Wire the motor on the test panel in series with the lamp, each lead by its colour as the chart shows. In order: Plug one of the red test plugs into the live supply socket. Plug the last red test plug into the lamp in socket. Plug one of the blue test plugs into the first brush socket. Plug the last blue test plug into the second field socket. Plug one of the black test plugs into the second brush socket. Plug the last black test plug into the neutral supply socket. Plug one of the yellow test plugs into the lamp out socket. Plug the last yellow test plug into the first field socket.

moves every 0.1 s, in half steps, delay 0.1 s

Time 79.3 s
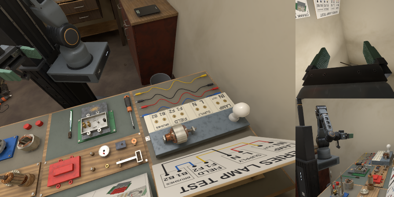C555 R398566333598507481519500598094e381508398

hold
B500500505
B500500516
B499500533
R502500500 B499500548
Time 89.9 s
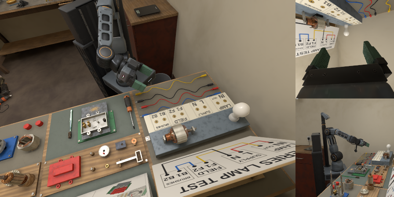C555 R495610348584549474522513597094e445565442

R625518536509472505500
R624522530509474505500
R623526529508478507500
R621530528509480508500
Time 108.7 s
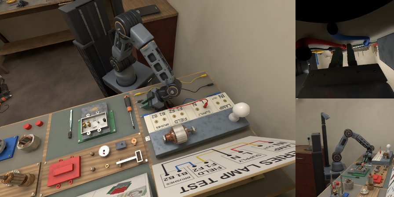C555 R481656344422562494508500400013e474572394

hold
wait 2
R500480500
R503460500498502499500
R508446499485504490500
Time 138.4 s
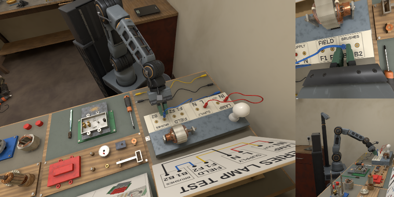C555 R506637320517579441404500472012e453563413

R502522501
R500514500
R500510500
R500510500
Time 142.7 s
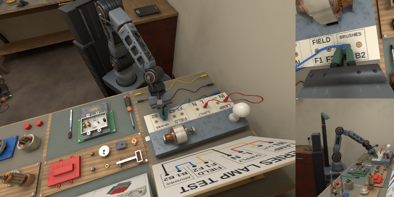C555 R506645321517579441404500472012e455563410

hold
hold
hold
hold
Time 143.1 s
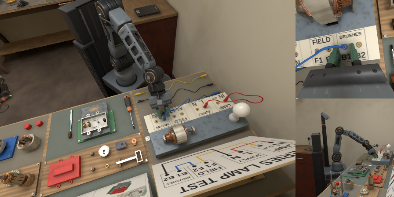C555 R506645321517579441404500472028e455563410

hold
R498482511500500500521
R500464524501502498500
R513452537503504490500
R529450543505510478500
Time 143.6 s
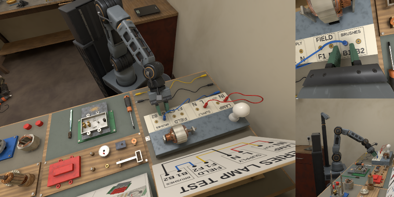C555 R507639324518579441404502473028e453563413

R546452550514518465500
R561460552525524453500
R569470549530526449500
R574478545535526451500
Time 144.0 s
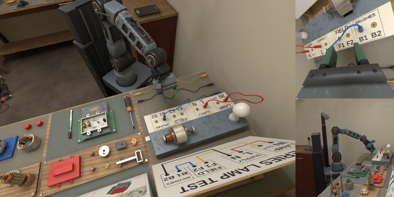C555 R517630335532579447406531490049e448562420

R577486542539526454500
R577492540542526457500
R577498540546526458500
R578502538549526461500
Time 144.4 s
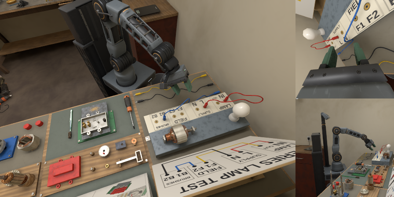C555 R534627344549578461422559521049e450562419

R578506535551526465500
R576510534551526468500
R578512532552528471500
R576516531555528473500
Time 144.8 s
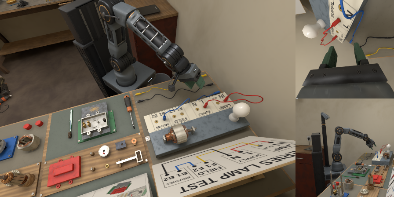C555 R550629352563575479447561558049e456563414

R575522530556528474500
R573526528556528477500
R573532526557528480500
R570540523557528483500
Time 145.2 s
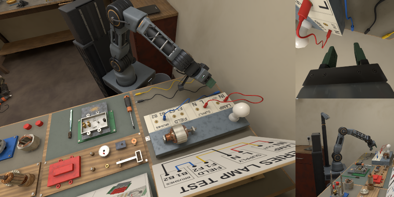C555 R565632357572569492469542585049e466565408

R561548521554526489500
R552552519548524491500
R539556513532516496500
R523554507515508497500
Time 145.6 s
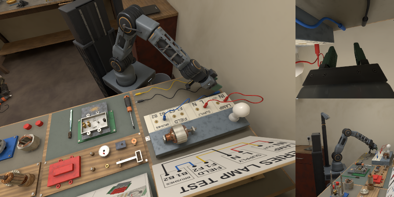C555 R579643363578562504492504600049e477571402

R511540502506502500500
R504524501
R500510500
hold
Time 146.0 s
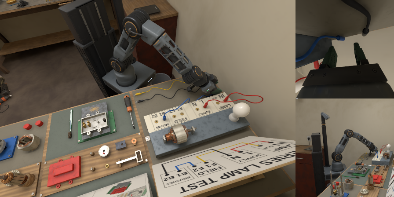C555 R582650363578562505493500600049e483574399

R500502500
hold
hold
R507508504500494500500
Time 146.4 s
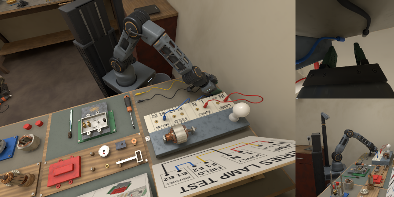C555 R582651363578562505493500600049e483574399

R515516505500490500500
R513522503500492500500
R504522501
R500518500
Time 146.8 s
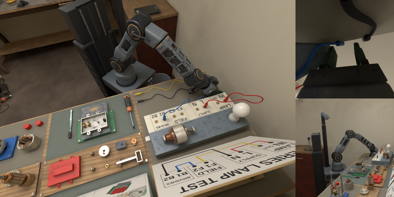C555 R584655364578562509488500599049e486576397

R498512499
hold
hold
R500502500500500500460
R500502500500500500460
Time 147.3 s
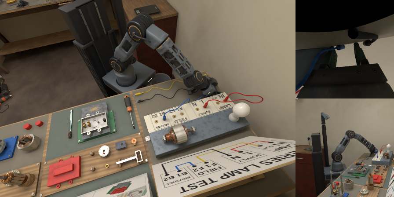C555 R584656364578562509488500599049e487577397

R500502500500500500460
hold
R500502503502500501460
hold
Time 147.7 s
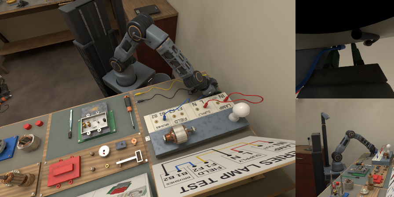C555 R584656364578561509488500599036e487577397

hold
R499502502500500500500
hold
hold
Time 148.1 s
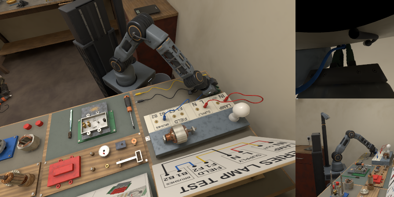C555 R584656364578562509488500599012e487577397

R499484502
R497462500497498500500
R494438498486490498500
R491428495473478498500
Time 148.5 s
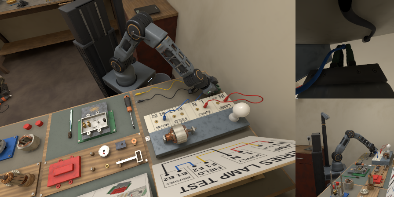C555 R584653364578562509488501599012e485576398

R484426491461468503500
R478432489449464507500
R474442488447462510500
R471450485446460514500
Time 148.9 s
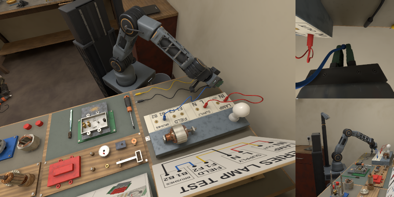C555 R580638363575566508466527590012e478571401

R467460483445462518500
R466464484445464521500
R466468484445464524500
R463474482447466525500
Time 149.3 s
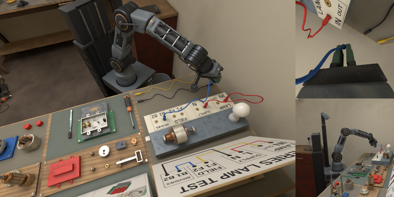C555 R573628359564577499439552559012e473568405

R460478479447468528500
R460478476446468533500
R456480475446470535500
R453484472447472537500
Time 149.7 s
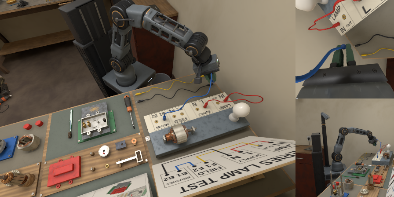C555 R565623354549585481417552518012e469566408

R449486470449474538500
R445490469451476542500
R436494464452478546500
R427496456458482543500
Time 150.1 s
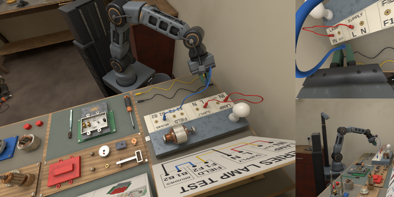C555 R555620349533585459406531487012e465565411

R414508447472490529500
R400522441
R403540438497500503500
R413552439
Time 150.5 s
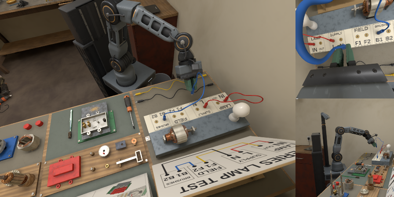C555 R538620339517579441404500472012e458563414

R434556448
R453552460
R472542474
R486530483
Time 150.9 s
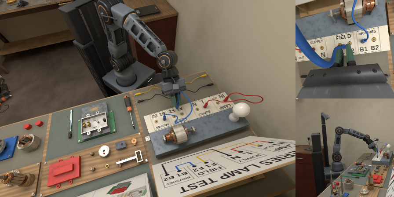C555 R520632326517579441404500472012e456563412

R495516493
hold
R500500500
hold
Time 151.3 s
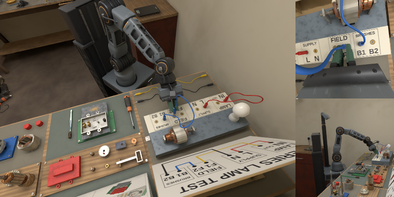C555 R518637324517579441404500472012e457563411

hold
hold
hold
R501510498
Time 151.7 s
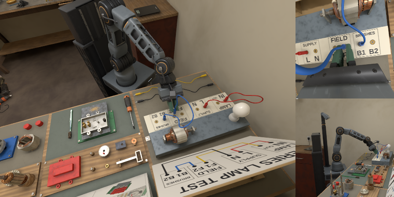C555 R518637324517579441404500472012e457563411

R501518498
R500518500
R500514500
R500512500
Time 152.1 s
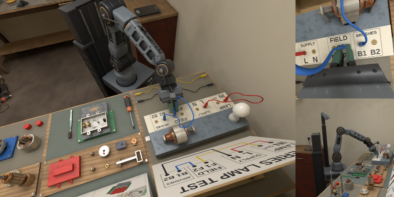C555 R518639324517579441404500472012e458564410

R500510500
hold
hold
hold
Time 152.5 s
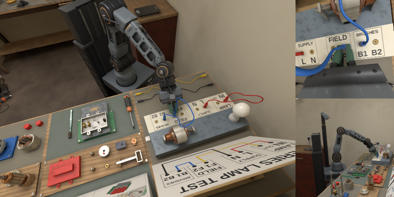C555 R518641324517579441404500472012e459564409

R500504500
R500508500
R500512500
R500514500
R500516500
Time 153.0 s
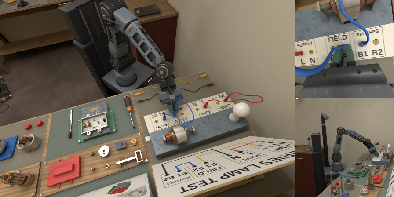C555 R518642324517579441404500472012e459564409

R500518500
R500522500
R500524500
R498526499
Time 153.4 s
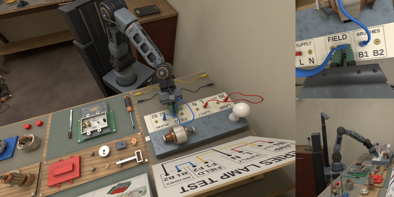C555 R518644324518578440404500472012e459564408

R498526499
R498530499
R501502498500500500500
R500498500503500503500
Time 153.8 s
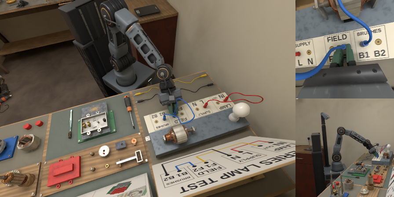C555 R518645324518577439404500472012e460564408

hold
hold
hold
hold
R497498500503502500500
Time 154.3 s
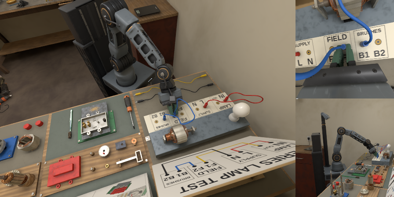C555 R518645324517578440404500472012e460564408

hold
hold
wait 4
R499498502499500502516
hold
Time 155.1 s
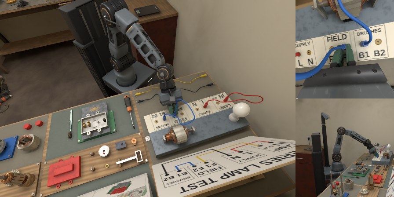C555 R518644324517579441404500473012e460564408

hold
hold
hold
hold
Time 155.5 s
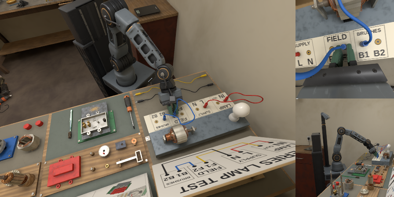C555 R518644324517579440404500472020e460564408

hold
hold
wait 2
R495484509
R490468521
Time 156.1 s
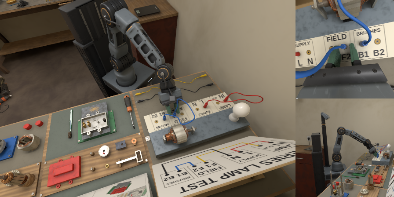C555 R518644324516579441404499473028e460564408

R480452536496492507500
R472444545494484519500
R460446550494474534500
R451456548495466549500
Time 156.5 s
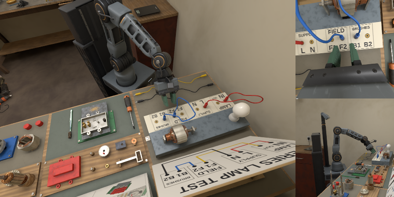C555 R513633332514578439407489465028e452562416

R448472542499464557500
R450484536502464559500
R451494532506464561500
R450500531513466561500
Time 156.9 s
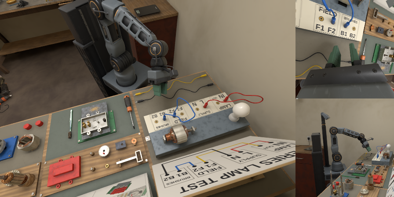C555 R504628340500580441427459445028e444562424

R452506528519468561500
R455510525520468559500
R456516523524470561500
R458520522529472559500
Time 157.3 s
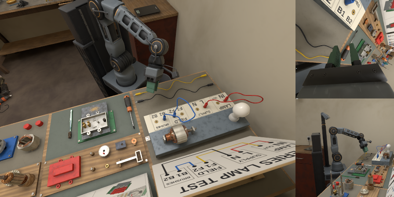C555 R492629347474582449472443423028e443562425

R462526520533474557500
R463528518536476557500
R464532517538478554500
R467536517539482552500
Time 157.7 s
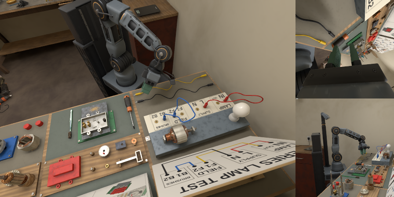C555 R484634352448577462510461408028e448562420

R471540515539486549500
R478544510537488543500
R484548507526494528500
R489548507514498515500
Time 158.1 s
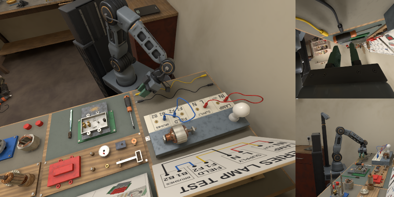C555 R478643355427564476527495404028e459563412

R495536503
R499524502502500501500
R500512500
hold
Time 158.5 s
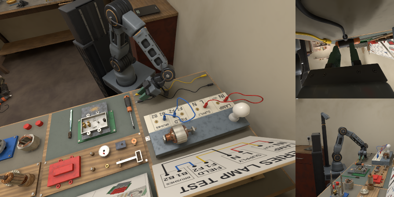C555 R477650355424562479528501404028e464565407

hold
R495506493500506500500
R490514487500510500500
R493522489500508500500
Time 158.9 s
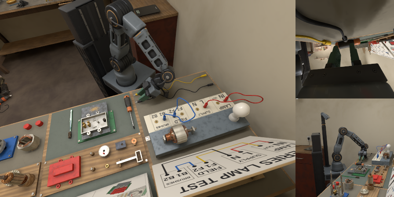C555 R477651355424562480526500403028e465565407

R497524497
R500518500
R500510500
R500506500
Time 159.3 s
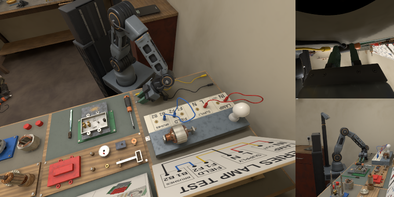C555 R476655354423562483522500403028e468567403

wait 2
R500502500498500499472
hold
R500502500500500500500
hold
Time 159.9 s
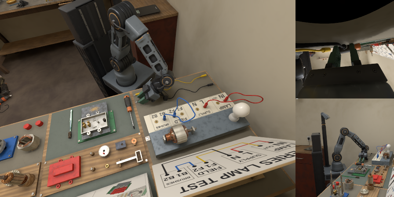C555 R476656354423562482522500403024e468567403

hold
hold
hold
hold
R499482502
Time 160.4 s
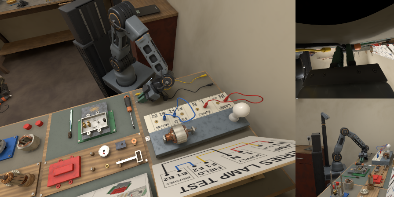C555 R476656354423562483522500403012e468567403

R500462503497500497500
R503450503487504484500
R507450498478510470500
R508452494468516457500
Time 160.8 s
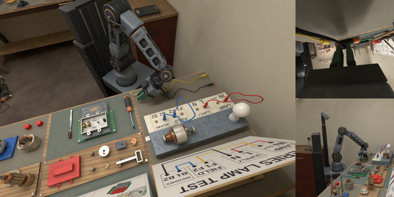C555 R476648354428567480520492402012e463565408

R512454489463520447500
R516460485463524445500
R517466480466528444500
R520472477467530446500
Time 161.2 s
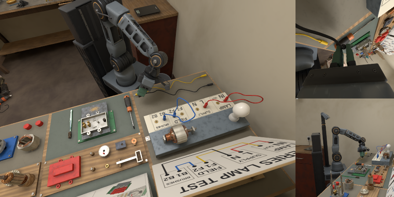C555 R479639351453583469495463407012e449562419

R520476477469532444500
R521480473472536444500
R522480469474538444500
R523484464477538444500
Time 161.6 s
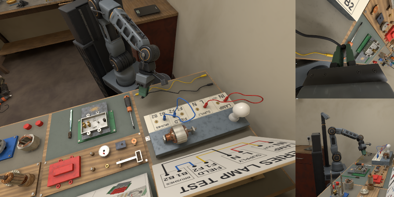C555 R483634346480588458455453424012e442562427

R521488463480538443500
R522492459484540444500
R526496454489540443500
R528502445490540444500
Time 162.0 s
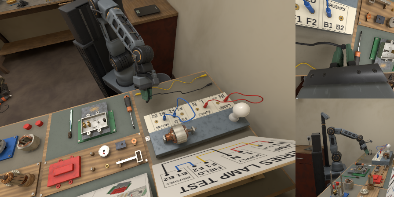C555 R488632337503585448419472449012e441563430

R528508440492538448500
R528516437496526465500
R524520439500514482500
R519520450501506493500
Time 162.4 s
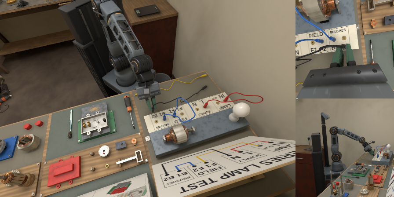C555 R494634324516579441404499471012e446562423

R510516467
R506508484
hold
hold
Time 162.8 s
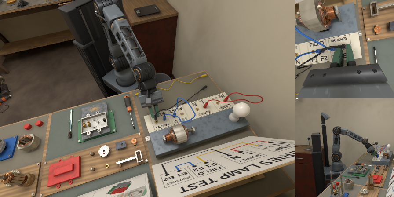C555 R496637318517579441404500473012e451562415

hold
hold
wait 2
R502510501
R502518501
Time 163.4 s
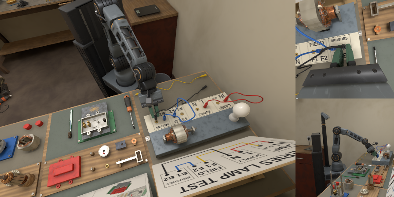C555 R496637318517579441404500473012e451562415

R502518501
R500512500
R500512500
R500510500
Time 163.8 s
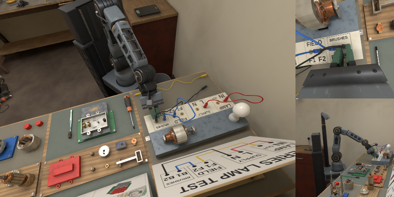C555 R497640318517579441404500472012e451562414

R500506500
hold
R500502500500500500500
hold
